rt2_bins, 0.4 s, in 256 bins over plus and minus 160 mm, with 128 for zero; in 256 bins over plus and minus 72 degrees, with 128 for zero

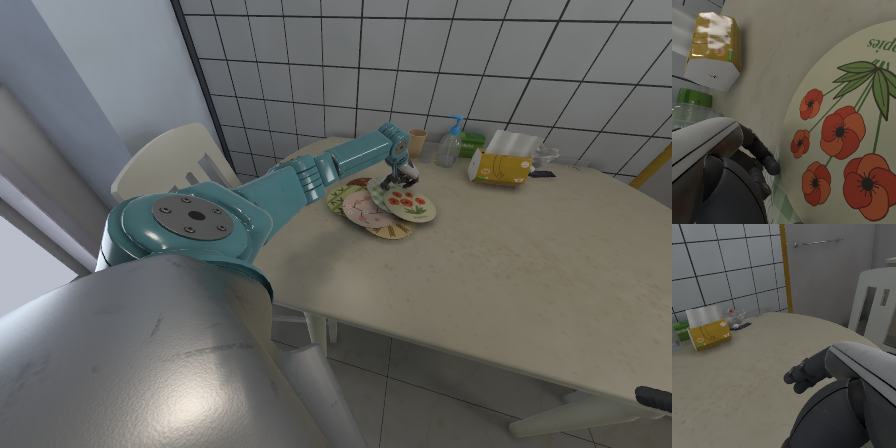R 500 -34 971, 8 73 -68, 99 -11 0, 96, tips 15 -12 123, 21 106 124, 4 106 125. L 655 548 774, -7 36 -93, -98 16 13, 33, tips 16 -14 109, 16 -80 110, 6 -44 74. Camera 167 72 1232, 35 63 -69, 88 -48 0

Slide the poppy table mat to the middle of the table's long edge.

0 128 128 128 128 128 128 0 128 128 128 128 128 128 128 128 128 133 85 124 128 128 128 166 128 128 128 128 127 128 128 128 128
